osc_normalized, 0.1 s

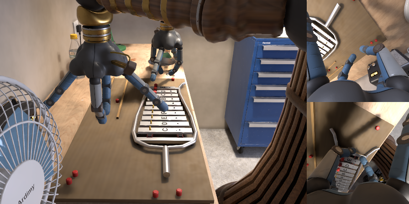R 494 -194 95, 0 0 -100, -92 38 0, 23, tips 0 -21 179, 146 0 158, 0 21 179, -146 0 157. L 663 345 179, 0 -1 -100, 0 100 -1, 23, tips 0 21 179, 146 0 157, 0 -21 179, -143 0 160. Base. Camera 534 932 499, 1 -90 -44, -100 -1 0

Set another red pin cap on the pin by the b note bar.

[-0.040, -0.111, -0.013, 0.005, -0.001, -0.091, 0.76, 0.000, 0.000, 0.000, 0.000, 0.000, 0.000, 0.000, 0.000, 0.000, 0.000, 0.000, 0.000, 0.000, 0.000, 0.000, 0.000, 0.000, 0.000, 0.77, 0.000, 0.000, 0.000, 0.000, 0.000, 0.000, 0.000, 0.000, 0.000, 0.000, 0.000, 0.000, 0.000, 0.000, 0.000]
